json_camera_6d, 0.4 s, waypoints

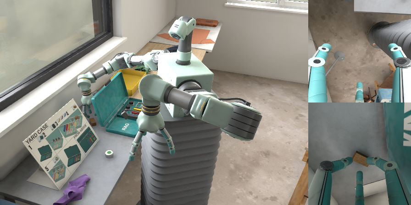R -413 74 1802, 7 86 51, 45 43 -79, 39, tips 0 -28 146, 23 13 146, -24 14 147. L -16 155 966, -4 86 52, -26 -51 82, 142, tips 0 82 147, 71 -41 147, -71 -41 147. Base. Camera 1079, 4 -86 -52
{"right": {"position": [-0.413, 0.074, 1.802], "rotation": [0.892, -0.281, 0.355, 0.447, 0.428, -0.785], "gripper": 0.039, "thumb": [0.000, -0.028, 0.146], "index": [0.023, 0.013, 0.146], "middle": [-0.024, 0.014, 0.147]}, "left": {"position": [-0.016, 0.155, 0.966], "rotation": [-0.965, 0.104, -0.240, -0.259, -0.508, 0.822], "gripper": 0.142, "thumb": [0.000, 0.082, 0.147], "index": [0.071, -0.041, 0.147], "middle": [-0.071, -0.041, 0.147]}, "base": [0.000, 0.000, 0.000]}

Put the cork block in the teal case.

{"right": {"position": [-0.412, 0.079, 1.805], "rotation": [0.892, -0.281, 0.355, 0.447, 0.428, -0.785], "gripper": 0.047, "thumb": [0.000, -0.032, 0.146], "index": [0.027, 0.016, 0.146], "middle": [-0.028, 0.016, 0.147]}, "left": {"position": [-0.016, 0.155, 0.966], "rotation": [-0.965, 0.103, -0.240, -0.259, -0.508, 0.822], "gripper": 0.142, "thumb": [0.000, 0.082, 0.147], "index": [0.071, -0.041, 0.147], "middle": [-0.071, -0.041, 0.147]}, "base": [0.000, 0.000, 0.000]}
